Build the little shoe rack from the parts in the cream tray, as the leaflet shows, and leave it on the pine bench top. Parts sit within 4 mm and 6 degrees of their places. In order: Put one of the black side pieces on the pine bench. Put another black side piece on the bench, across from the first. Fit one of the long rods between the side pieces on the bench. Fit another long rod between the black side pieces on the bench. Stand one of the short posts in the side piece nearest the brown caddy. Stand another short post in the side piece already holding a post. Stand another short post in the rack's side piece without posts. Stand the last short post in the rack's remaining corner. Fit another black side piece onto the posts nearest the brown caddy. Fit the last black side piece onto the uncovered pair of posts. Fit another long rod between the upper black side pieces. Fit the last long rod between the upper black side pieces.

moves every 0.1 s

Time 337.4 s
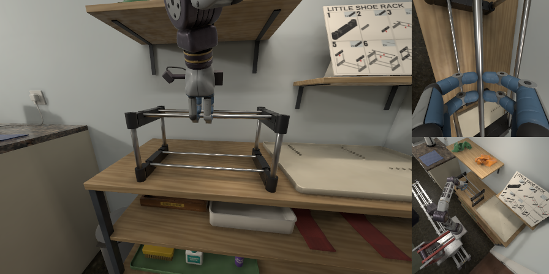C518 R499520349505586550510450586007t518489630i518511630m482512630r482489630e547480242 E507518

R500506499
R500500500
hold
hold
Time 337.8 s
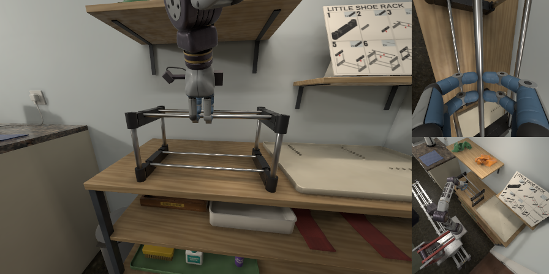C518 R499520349505587550510450586007t518489630i518511629m482512630r482489630e547480242 E507518

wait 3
Rt500503498i500493496m500494497r500505498
R500501500t500501500i500499500m500499500r500501500
Rt500499500i500501500m500501500r500499500
hold
Rt500498500i500501500m500501500r500498500
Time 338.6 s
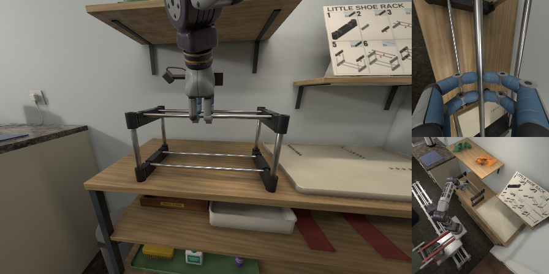C518 R499520349505587550510450586008t518488630i518512630m482512630r482488630e547480242 E507518

R500499499t500498500i500502500m500502500r500498500
R499491495t500496500i500505500m500505500r500495500
R500482489t500492500i500508500m500508500r500492500
R504474481t500490500i500511500m500511500r500490500
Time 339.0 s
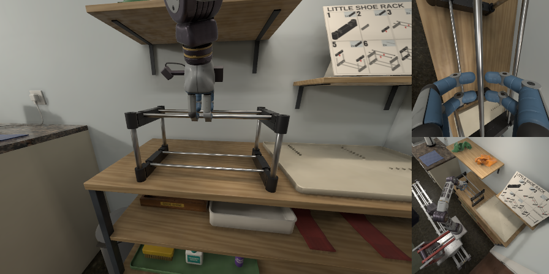C518 R499516347505587550510450586017t518483630i518516630m482517630r482484630e548480241 E507518

R510471475t500492500i500508501m500508501r500491500
R516470470t500495501i500505501
R519472468t500498500
R520476470t500499500
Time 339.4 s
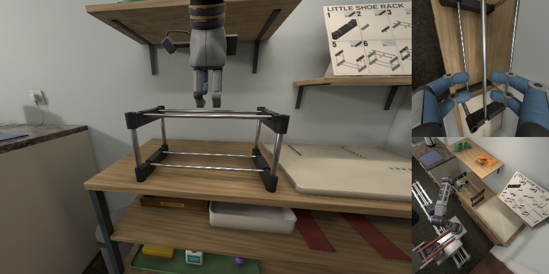C518 R505505336505586550510450586033t518475631i518524630m482524631r482475630e553480233 E507518

R518479474i500501500
R515483479
R511486483
R506493490
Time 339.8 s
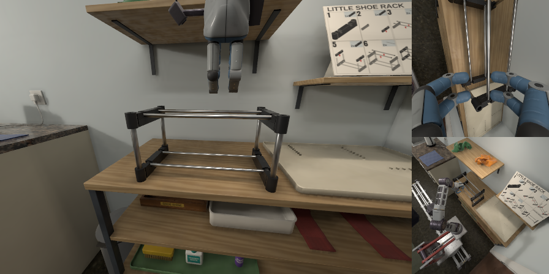C518 R511498327505586550509450586034t518475630i518525631m482524631r482475630e558481226 E507518

R502497496
hold
hold
hold
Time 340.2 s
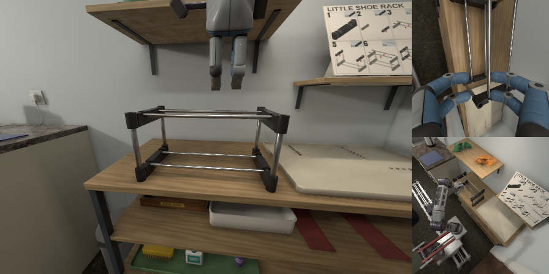C518 R511497326505587550509450586034t518475630i518525631m482524631r482475630e558481226 E507518

hold
hold
hold
hold
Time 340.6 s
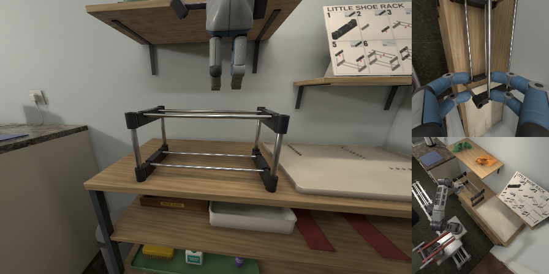C518 R511497326505587550510450586034t518475630i518525631m482524631r482475630e558481226 E507518

hold
hold
hold
hold
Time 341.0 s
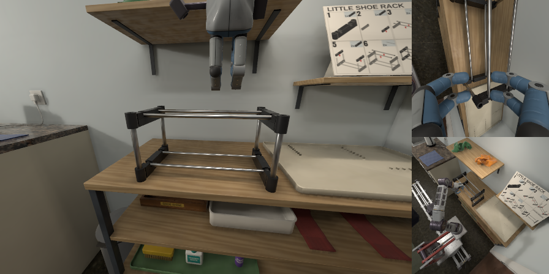C518 R511497326505587550510450586034t518475630i518525631m482524631r482475630e558481226 E507518

done
